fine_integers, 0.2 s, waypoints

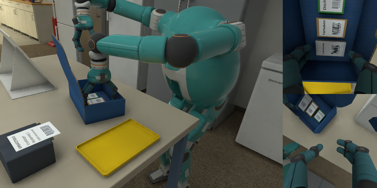R 502 -220 193, 5 27 -96, 72 -68 -15, 35, tips 0 -27 145, 12 26 147, -12 26 147. L 535 58 48, 1 0 -100, -100 1 -1, 97, tips 0 58 145, 12 -57 146, -12 -56 146. Base. Camera 767 733 443, -48 -76 -45, -86 50 7
50186,-22049,19324,-26739,-11318,-2264,3547,0,-2676,14550,1152,2601,14660,-1151,2560,14657,53527,5837,4758,-22012,22304,-17,9687,0,5758,14499,1151,-5657,14634,-1152,-5621,14619,0,0,0

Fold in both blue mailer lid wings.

50196,-22047,19299,-26739,-11318,-2264,3531,0,-2668,14567,1151,2562,14702,-1152,2599,14684,53427,6014,8658,-22021,22303,26,9072,0,5358,14499,1151,-5157,14634,-1151,-5121,14619,-8,-18,2
